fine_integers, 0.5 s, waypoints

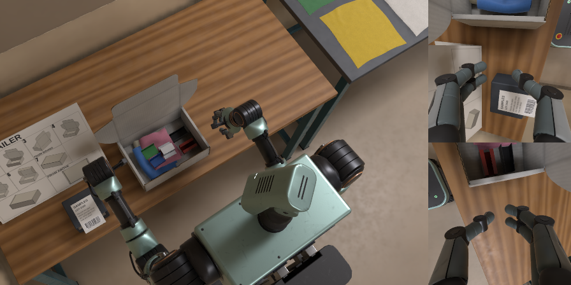R 467 -190 953, 36 11 -93, 93 -17 34, 17, tips 0 -17 146, 12 16 147, -12 16 146. L 515 235 955, 21 -11 -97, -98 1 -21, 41, tips 0 29 146, 12 -29 147, -12 -29 147. Base. Camera -25 293 2476, 27 -26 -93, -57 -82 6
46682,-19021,95301,22326,19121,5198,1654,0,-1720,14575,1152,1639,14679,-1152,1649,14637,51525,23473,95466,-21395,21760,-3430,4067,0,2913,14565,1151,-2856,14682,-1152,-2872,14690,0,0,0

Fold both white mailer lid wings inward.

46481,-19518,95268,22337,19120,5231,1666,0,-1706,14520,1152,1634,14636,-1151,1594,14656,51343,22927,95677,-21355,21744,-3401,4052,0,2835,14558,1151,-2781,14675,-1152,-2798,14682,8,-56,-3
